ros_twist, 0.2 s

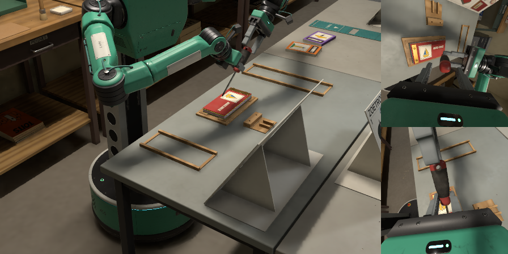R 516 35 163, 0 72 -70, 100 -1 -2, 26. L 516 100 223, 1 -70 -71, -1 -71 70, 62. Base. Camera 1471 -1241 897, -58 62 -53, 73 68 0

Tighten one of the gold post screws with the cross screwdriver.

right_twist: {linear: {x: 0.000, y: 0.000, z: 0.000}, angular: {x: 0.00, y: 0.00, z: 0.00}}
right_gripper: {position: 0.000}
left_twist: {linear: {x: 0.002, y: -0.087, z: -0.087}, angular: {x: 0.00, y: 0.00, z: 0.00}}
left_gripper: {position: 0.062}
cmd_vel: {linear: {x: 0.000, y: 0.000}, angular: {z: 0.00}}
